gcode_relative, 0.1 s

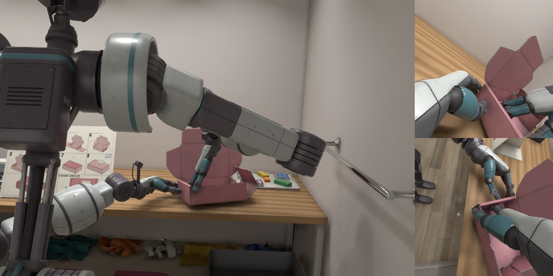R 554 -414 876, -22 -55 -81, 43 69 -59, 59, tips 90 108 105, 47 182 112, 6 193 122. L 596 -258 841, 14 -94 -32, -98 -17 6, 42, tips 25 -69 145, 30 -133 152, 6 -130 154. Base. Camera -931 -379 1329, 98 1 -17, 2 -100 3

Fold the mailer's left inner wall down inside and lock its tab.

T1 G91 G1 X-0.9 Y-2.2 Z-4.0 A1.3 B-2.3 C0.6 S41.8
T1 M100 (index) -1.4 0.3 1.1
T1 M100 (middle) 0.9 0.0 0.0
T2 G91 G1 X0.0 Y0.0 Z0.0 A0.0 B0.0 C0.0 S24.4
